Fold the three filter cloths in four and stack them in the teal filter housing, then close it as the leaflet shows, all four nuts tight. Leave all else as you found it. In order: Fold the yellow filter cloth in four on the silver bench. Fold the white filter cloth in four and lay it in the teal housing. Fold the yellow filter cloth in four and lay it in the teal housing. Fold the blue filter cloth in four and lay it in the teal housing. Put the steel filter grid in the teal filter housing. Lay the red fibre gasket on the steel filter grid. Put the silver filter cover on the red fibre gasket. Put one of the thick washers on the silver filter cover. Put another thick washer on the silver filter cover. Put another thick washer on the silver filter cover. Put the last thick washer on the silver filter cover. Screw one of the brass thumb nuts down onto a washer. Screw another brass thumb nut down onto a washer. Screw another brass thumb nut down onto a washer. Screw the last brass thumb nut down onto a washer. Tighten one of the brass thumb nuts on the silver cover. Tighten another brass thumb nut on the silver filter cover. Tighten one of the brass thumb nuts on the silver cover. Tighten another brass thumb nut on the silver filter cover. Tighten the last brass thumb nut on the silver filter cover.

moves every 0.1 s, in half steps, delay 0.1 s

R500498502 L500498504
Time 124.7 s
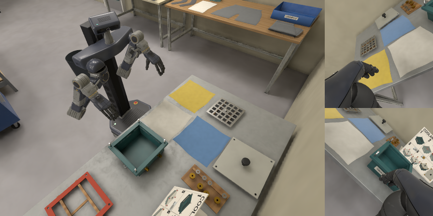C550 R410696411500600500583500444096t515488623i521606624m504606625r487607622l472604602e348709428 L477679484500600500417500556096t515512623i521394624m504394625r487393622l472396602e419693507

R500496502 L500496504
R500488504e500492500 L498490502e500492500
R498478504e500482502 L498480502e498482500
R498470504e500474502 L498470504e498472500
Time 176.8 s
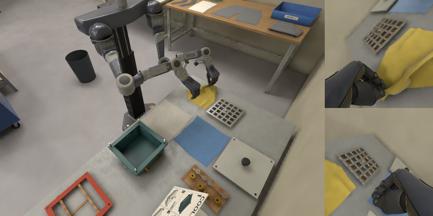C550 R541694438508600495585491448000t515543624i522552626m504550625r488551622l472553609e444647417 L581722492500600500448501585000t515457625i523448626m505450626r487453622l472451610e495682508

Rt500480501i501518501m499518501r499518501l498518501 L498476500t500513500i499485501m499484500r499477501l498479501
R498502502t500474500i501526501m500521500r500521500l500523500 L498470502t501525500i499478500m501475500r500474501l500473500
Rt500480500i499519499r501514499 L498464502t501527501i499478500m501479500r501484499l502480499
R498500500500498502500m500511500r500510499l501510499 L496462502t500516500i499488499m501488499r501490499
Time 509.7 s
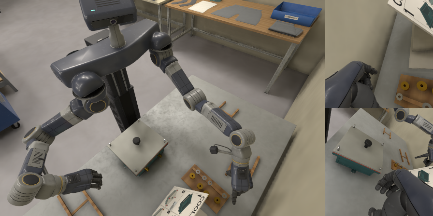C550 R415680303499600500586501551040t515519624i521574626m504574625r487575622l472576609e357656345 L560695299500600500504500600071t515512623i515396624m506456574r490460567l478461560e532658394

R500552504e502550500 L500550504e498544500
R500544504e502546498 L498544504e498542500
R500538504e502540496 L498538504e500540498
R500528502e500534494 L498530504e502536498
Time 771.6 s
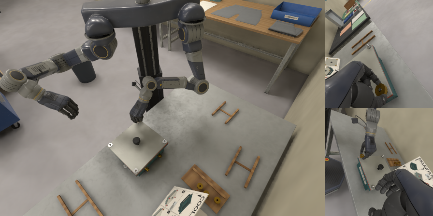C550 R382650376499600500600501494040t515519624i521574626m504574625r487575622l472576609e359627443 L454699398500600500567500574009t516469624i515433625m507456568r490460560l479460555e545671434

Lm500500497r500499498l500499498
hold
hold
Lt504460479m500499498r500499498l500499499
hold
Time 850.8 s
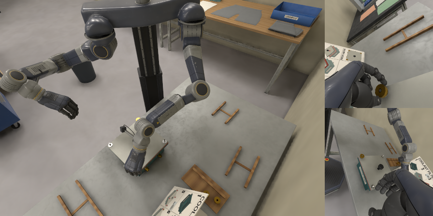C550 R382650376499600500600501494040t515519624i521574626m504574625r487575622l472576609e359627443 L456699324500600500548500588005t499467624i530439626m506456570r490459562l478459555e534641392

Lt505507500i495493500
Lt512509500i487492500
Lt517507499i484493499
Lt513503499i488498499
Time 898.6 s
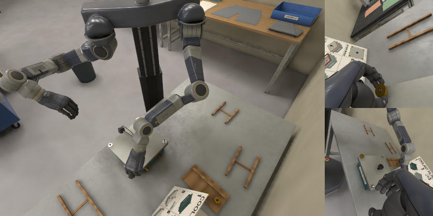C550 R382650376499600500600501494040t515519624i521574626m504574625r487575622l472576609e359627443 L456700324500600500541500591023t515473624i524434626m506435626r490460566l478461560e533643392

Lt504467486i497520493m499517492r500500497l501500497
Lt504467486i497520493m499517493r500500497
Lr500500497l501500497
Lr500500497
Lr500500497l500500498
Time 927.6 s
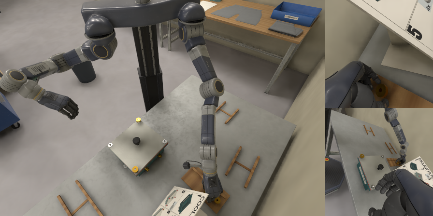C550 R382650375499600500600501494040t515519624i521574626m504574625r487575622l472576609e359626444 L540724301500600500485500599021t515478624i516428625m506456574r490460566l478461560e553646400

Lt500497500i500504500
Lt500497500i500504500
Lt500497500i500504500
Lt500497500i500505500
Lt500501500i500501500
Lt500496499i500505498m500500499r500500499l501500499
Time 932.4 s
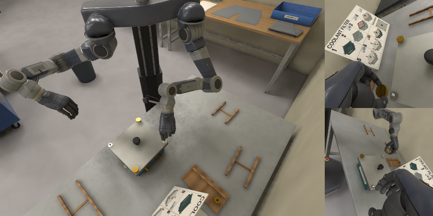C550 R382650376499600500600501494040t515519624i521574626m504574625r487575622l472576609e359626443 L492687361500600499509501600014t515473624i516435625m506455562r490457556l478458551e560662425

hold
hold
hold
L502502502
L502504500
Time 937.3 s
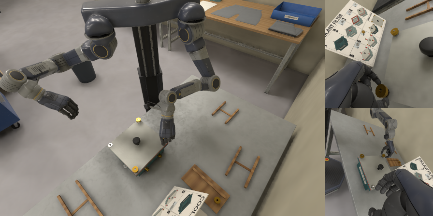C550 R382650375499600500600501494040t515519624i521574626m504574625r487575622l472576609e359626443 L492698361500600500510500599020t517478624i515430625m506456566r490458560l479460554e559665430

Lt500486498i501514498l500500501
Lt497488498i502512498
Lm500500501r500500501
Lt496488497i504512496
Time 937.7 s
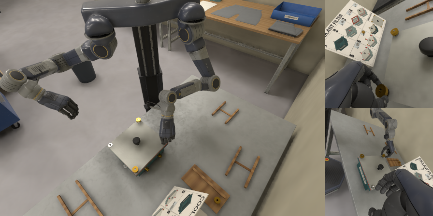C550 R382650376499600500600501494040t515519624i521574626m504574625r487575622l472576609e359626443 L492698361500600500510500599013t517473624i515435625m506456568r490458561l478460555e559665430

Lt496487497i505512496
Lt495486497i505513496
L502500502t496485498i504513497
Lt497484498i503514497
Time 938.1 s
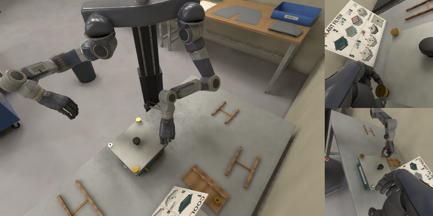C550 R382650375499600500600501494040t515519624i521574626m504574625r487575622l472576609e359626443 L492698361500600500510500599011t510472624i521436625m506456569r490458562l478460556e559665430

Lt499484498
Lt501484498i500514497
Lt496498500i503502500
Lt495501500i505498500
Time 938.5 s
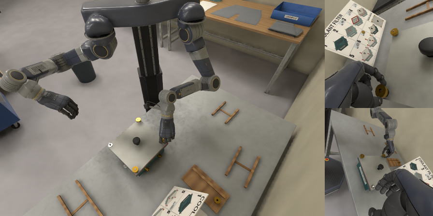C550 R382650376499600500600501494040t515519624i521574626m504574625r487575622l472576609e359626443 L492698362500600500510500599005t502468624i529441625m506456569r490458562l478460556e559665430

Lt496502500
Lt501505500i499494500
Lt509508500i491492500
Lt516508500i485492500
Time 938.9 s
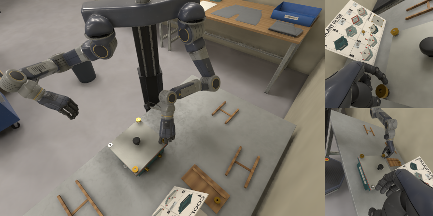C550 R382650375499600500600501494040t515519624i521574626m504574625r487575622l472576609e359626443 L492698361500600500510500600008t498469624i533438625m506456569r490458562l478460556e559665430

Lt516506500i485495500
Lt510500499i491501499
Lt504492498i497508498
Lt502486497i501514497m500500501
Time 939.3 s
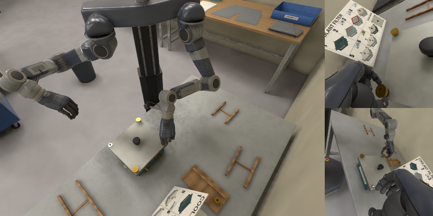C550 R382650376499600500600501494040t515519624i521574626m504574625r487575622l472576609e359626443 L492698361500600500510500599019t516477624i516430625m506456569r490458562l478460556e559665430

Lt498487498i502513498
hold
Lt497488497i503511497
Lt496487497i504512497
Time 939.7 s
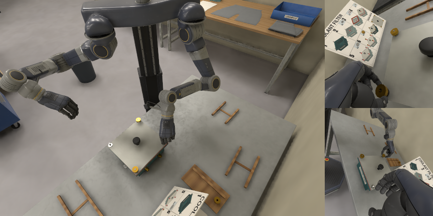C550 R382650376499600500600501494040t515519624i521574626m504574625r487575622l472576609e359626443 L492698361500600500510500599013t515473624i516435625m506456569r490458562l478460556e559665430

Lt496486497i505512496
Lt496485497i505513496
Lt497484497i504514496
Lt498483498i502514497
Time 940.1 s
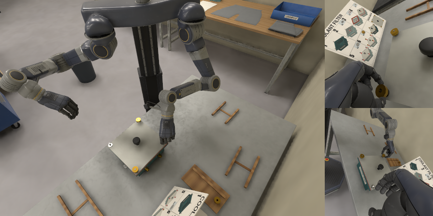C550 R382650376499600500600501494040t515519624i521574626m504574625r487575622l472576609e359626443 L492698361500600500510500600011t509472624i522436625m506456569r490458562l478460556e559665430

Li500514497
Lt496496500i503503500
Lt496499500i504500500
Lt495501500i504498500
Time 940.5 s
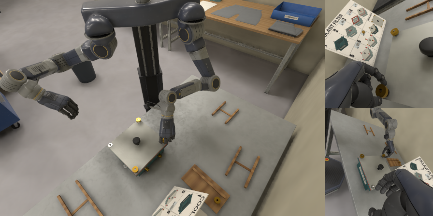C550 R382650376499600500600501494040t515519624i521574626m504574625r487575622l472576609e359626443 L492698361500600500510500600005t501468624i530441625m506456569r490458562l478460556e559665430

Lt499503500i501496500
Lt506507500i495493500
Lt514509500i487491500
Lt517507499i484493499
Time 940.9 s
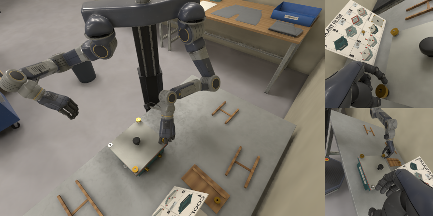C550 R382650375499600500600501494040t515519624i521574626m504574625r487575622l472576609e359626443 L492698361500600500510500599010t500470625i531436625m506456569r490458562l478460556e559665430

Lt513502499i488498499
Lt506495499i495506499
Lt502489498i500512498
Lt500486498i501514498
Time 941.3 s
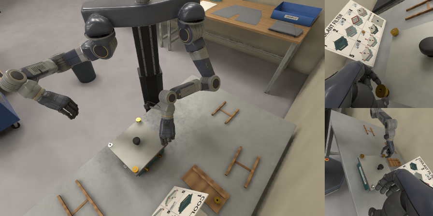C550 R382650376499600500600501494040t515519624i521574626m504574625r487575622l472576609e359626443 L492698361500600500510500599017t517475624i515431624m506456569r490458562l478460556e559665430

Lt498488498
L502500502t497488497i502512497
Lt496488497i504512497
Lt496487497i506512496
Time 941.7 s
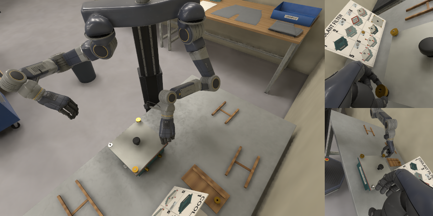C550 R382650376499600500600501494040t515519624i521574626m504574625r487575622l472576609e359626443 L492698361500600500510500599013t515473624i516435625m506456569r490458562l478460556e559665430

Lt495485497i506513496
Lt496484497i505514496
Lt497483498i502514497
Lt499483498i500514497
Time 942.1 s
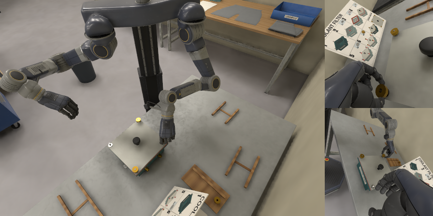C550 R382650376499600500600501494040t515519624i521574626m504574625r487575622l472576609e359626443 L492698361500600500510500600009t506471624i526438625m506456569r490458562l478460556e559665430

Li498514497
Lt496498500i503502500
Lt495501500i505498500
Lt497503500
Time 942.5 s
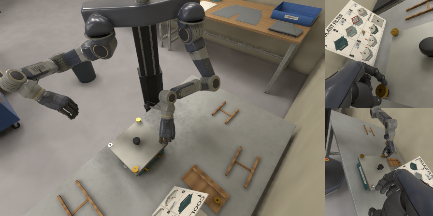C550 R382650376499600500600501494040t515519624i521574626m504574625r487575622l472576609e359626443 L492698361500600500510500600004t499467624i530440626m506456569r490458562l478460556e559665430

Lt503506500i498494500
Lt511509500i490492500
Lt517508500i484492500
Lt515504499i486496499
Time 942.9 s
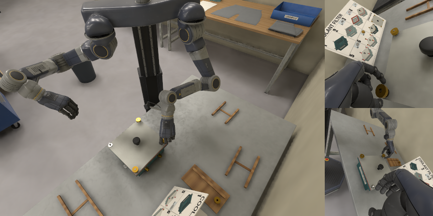C550 R382650375499600500600501494040t515519624i521574626m504574625r487575622l472576609e359626443 L492698361500600500510500599015t505474625i526433626m506456569r490458562l478460556e559665430

Lt509498499i492503499
Lt503491498i498510498
Lt501487498i501514498
Lt498487498i502513498
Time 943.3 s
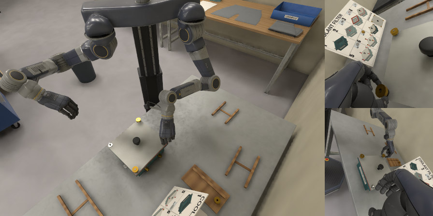C550 R382650376499600500600501494040t515519624i521574626m504574625r487575622l472576609e359626443 L492698361500600500510500599014t517474624i515434625m506456569r490458562l478460556e559665430

Lt497488497i502512497
Lt497488497i503512496
Lt496487497i504512496
Lt495486497i505513496
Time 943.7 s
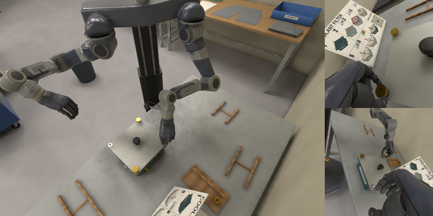C550 R382650376499600500600501494040t515519624i521574626m504574625r487575622l472576609e359626443 L492698361500600500510500599013t514473624i517435625m506456569r490458562l478460556e559665430

Lt495484497i505513496
Lt496484498i504514497
Lt498483498i502515497
hold
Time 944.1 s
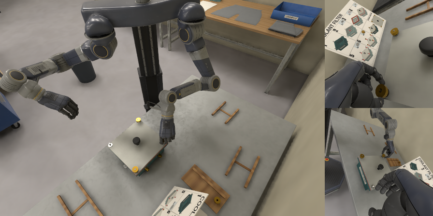C550 R382650376499600500600501494040t515519624i521574626m504574625r487575622l472576609e359626443 L492698361500600500510500600008t505470624i526438625m506456569r490458562l478460556e559665430

Lt496497500i503503500
Lt496500500i505500499
Lt496502500i505498499
Lt500504500i500496500
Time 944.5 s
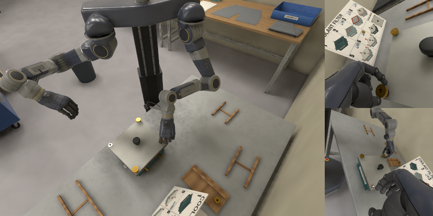C550 R382650375499600500600501494040t515519624i521574626m504574625r487575622l472576609e359626443 L492698361500600500510500600005t499467624i531440625m506456569r490458562l478460556e559665430

Lt507508500i492492500
Lt515509500i486492500
Lt517507500i484494500
Lt512501499i490500500
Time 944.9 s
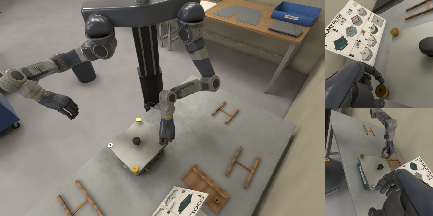C550 R382650376499600500600501494040t515519624i521574626m504574625r487575622l472576609e359626443 L492698361500600500510500599017t509476625i522431625m506456569r490458562l478460556e559665430

Lt505493499i496507499
Lt502487498i501513498
Lt501486497i502514497
Lt498488497
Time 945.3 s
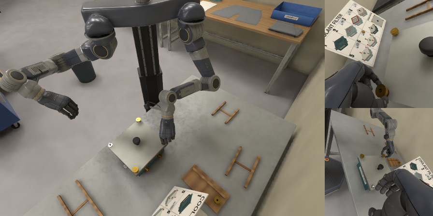C550 R382650376499600500600501494040t515519624i521574626m504574625r487575622l472576609e359626443 L492698361500600500510500599013t517473624i516434625m506456569r490458562l478460556e559665430

Lt497488497i503512497
Lt496487497i504512496
Lt495486497i504513496
Lt495485497i504513496
Lt496484497i504514496
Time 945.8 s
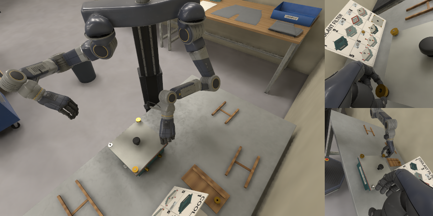C550 R382650376499600500600501494040t515519624i521574626m504574625r487575622l472576609e359626443 L492698361500600500510500599013t513473624i519435625m506456569r490458562l478460556e559665430

Lt497483498i503514497
Lt499483498i501515497
hold
Lt496499500i504501500
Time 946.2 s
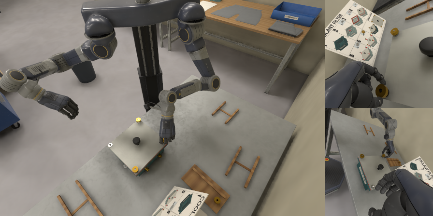C550 R382650376499600500600501494040t515519624i521574626m504574625r487575622l472576609e359626443 L492698361500600500510500600007t503469624i527438625m506456569r490458562l478460556e559665430

Lt495502500i504498500
Lt498504500i503496499
Lt504507500i496493500
Lt512509500i488492500
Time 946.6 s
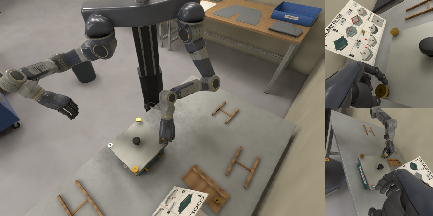C550 R382650375499600500600501494040t515519624i521574626m504574625r487575622l472576609e359626443 L492698361500600500510500600007t497469624i533439625m506456569r490458562l478460556e559665430

Lt517508500i484493500
Lt514503499i487498499
Lt508496499i494504499
Lt503489498i499511498
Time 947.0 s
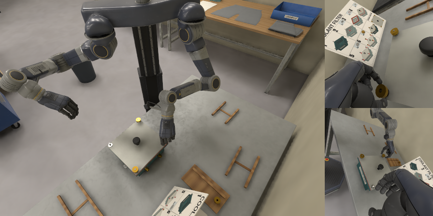C550 R382650376499600500600501494040t515519624i521574626m504574625r487575622l472576609e359626443 L492698361500600500510500599019t512477624i519430625m506456569r490458562l478460556e559665430

Lt501486498i502514498
Lt498487498
Lt497488497i502512497
Lt497487497i503512496
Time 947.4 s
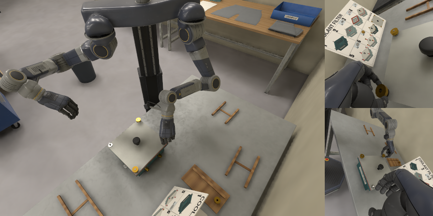C550 R382650376499600500600501494040t515519624i521574626m504574625r487575622l472576609e359626443 L492698361500600500510500599013t516473624i516434625m506456569r490458562l478460556e559665430

Lt496487497i505513496
Lt495486497i505513496
Lt496484497i505514496
Lt497483498i503514497
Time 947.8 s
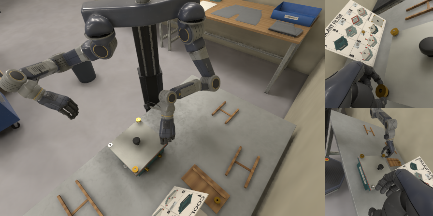C550 R382650376499600500600501494040t515519624i521574626m504574625r487575622l472576609e359626443 L492698361500600500510500600012t510473624i521435625m506456569r490458562l478460556e559665430

Lt499483498i502515497
Lt501484498
Lt496497500i503502500
Lt495501500i504499500
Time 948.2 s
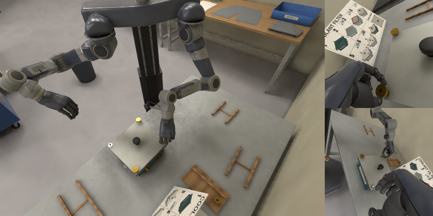C550 R382650376499600500600501494040t515519624i521574626m504574625r487575622l472576609e359626443 L492698361500600500510500600005t503468624i529440625m506456569r490458562l478460556e559665430

Lt496502500i503498500
Lt501505499i499495499
Lt509508500i491492500
Lt516509500i485492500
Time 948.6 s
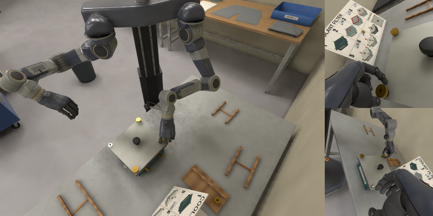C550 R382650375499600500600501494040t515519624i521574626m504574625r487575622l472576609e359626443 L492698361500600500510500599007t498469624i532438625m506456569r490458562l478460556e559665430

Lt516506500i485495500
Lt510500499i491501499
Lt505492498i498508498
Lt502487498i501513498
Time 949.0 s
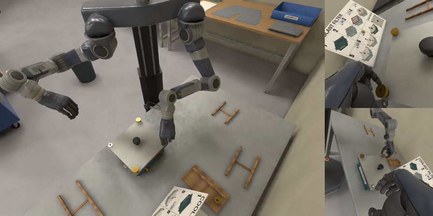C550 R382650376499600500600501494040t515519624i521574626m504574625r487575622l472576609e359626443 L492698361500600500510500599018t515476624i515431625m506456569r490458562l478460556e559665430

Lt499487498i502513498
Lt498488498
Lt497488497i503512497
Lt497487497i504512496
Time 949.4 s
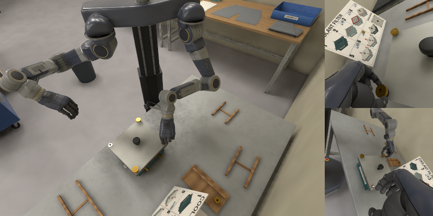C550 R382650376499600500600501494040t515519624i521574626m504574625r487575622l472576609e359626443 L492698361500600500510500599013t515473624i516435625m506456569r490458562l478460556e559665430

Lt496486497i505513496
Lt496485497i505513496
Lt496484497i504514496
Lt498483498i502515497
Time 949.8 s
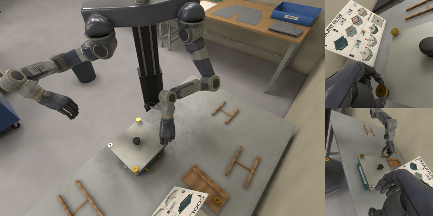C550 R382650376499600500600501494040t515519624i521574626m504574625r487575622l472576609e359626443 L492698361500600500510500600011t508472624i524436625m506456569r490458562l478460556e559665430

Lt500484498
Lt496496500i503503500
Lt496499500i504500500
Lt495501500i504498500
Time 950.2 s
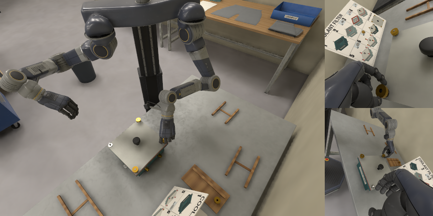C550 R382650376499600500600501494040t515519624i521574626m504574625r487575622l472576609e359626443 L492698361500600500510500600005t500468624i530440625m506456569r490458562l478460556e559665430

Lt499503500i501496500
Lt506507500i495493500
L500500504t514509500i487492500
Lt517507500i484494500
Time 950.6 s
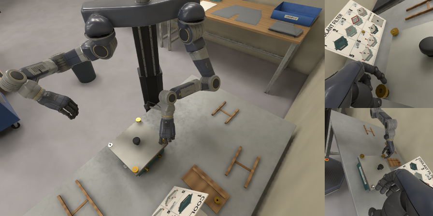C550 R382650375499600500600501494040t515519624i521574626m504574625r487575622l472576609e359626443 L492698361500600500510500599012t502472624i529434625m506456569r490458562l478460556e559665430

Lt512502499i488499499
Lt506495499i495506499
Lt502489498i500512498
Lt501486497i502514497
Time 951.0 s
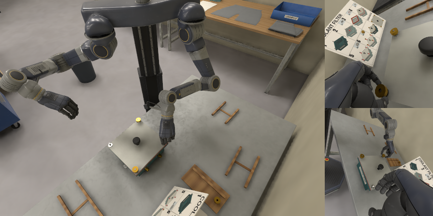C550 R382650376499600500600501494040t515519624i521574626m504574625r487575622l472576609e359626443 L492699361500600500510500599015t516474624i515433625m506456569r490458562l478460556e559665431

Lt498488498
Lt497488498i502512497
Lt497488497i504512496
Lt496487497i505513496
Lt495486497i505514496
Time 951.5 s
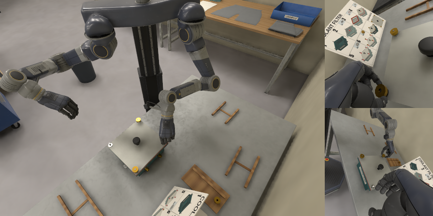C550 R382650376499600500600501494040t515519624i521574626m504574625r487575622l472576609e359626443 L492698362500600500510500599013t514473624i518435625m506456569r490458562l478460556e559665430

Lt495485497i504514496
Lt497484498i503515497
Lt499484498
Lt501484498i499514496
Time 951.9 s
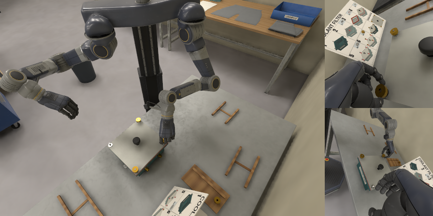C550 R382650376499600500600501494040t515519624i521574626m504574625r487575622l472576609e359626443 L492698361500600500510500600008t504470624i527438625m506456569r490458562l478460556e559665430

Lt496498500i504502500
L502500502t495501500i505499500
Lt497503500i504497500
Lt503506500i498494500
